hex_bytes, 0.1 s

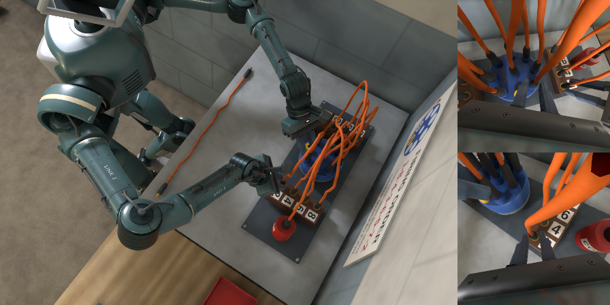R 180 1057 402, 57 81 12, 20 0 -98, 22. L 261 1005 484, 31 81 -50, -85 0 -53, 22. Base. Camera 1139, 3 90 42, 100 -3 0

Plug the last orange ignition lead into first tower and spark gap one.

7FB7F574C800800800CBC7FC7FD74C800800800CBF800800800
